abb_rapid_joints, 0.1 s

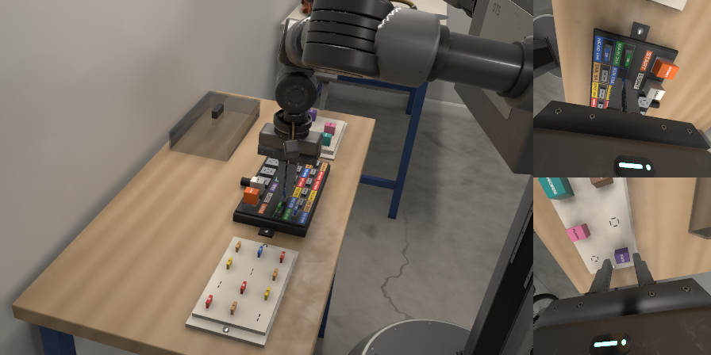R joints 108 51 -123 126 -68 -3 87, 413 -344 64, 0 0 -100, 96 -27 0, 38. L joints 100 5 -113 98 -67 7 77, 488 48 59, 0 0 -100, 96 -26 0, 4. Torso joints 712. Camera 551 938 639, -2 -85 -53, -100 -1 7
T_ROB_R: MoveAbsJ [107.6,51.1,-123.5,126.1,-67.9,-2.6,86.9], vmax, fine, tool0;
T_ROB_R: g_MoveTo 37.7;
T_ROB_L: MoveAbsJ [100.0,4.7,-113.1,97.9,-66.7,6.8,77.4], vmax, fine, tool0;
T_ROB_L: g_MoveTo 3.9;
Set_torso [711.9];

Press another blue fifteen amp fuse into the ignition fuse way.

T_ROB_L: MoveAbsJ [99.4,4.6,-113.4,97.6,-66.4,6.3,77.1], vmax, fine, tool0;
T_ROB_L: g_MoveTo 0.0;
